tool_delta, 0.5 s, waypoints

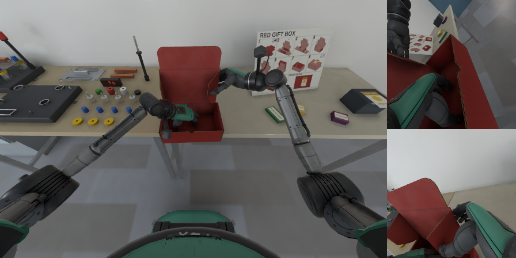R 72 309 455, -87 50 -4, -5 0 100, 68, tips 15 2 124, 21 85 125, 3 84 125, -12 85 122, -27 87 110. L -38 458 367, -7 97 24, -94 2 -34, 66, tips 13 -5 125, 19 -84 125, 4 -89 125, -12 -90 122, -27 -91 108. Base. Head 0 45. Camera 1276, 0 80 60, 100 0 0

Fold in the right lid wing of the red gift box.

R495498494500500500499t500500501i500500500m500500500r500500500l500500500 L503501511499501500503t502499499i501495501m500501500r500499500l500500500 B500500500
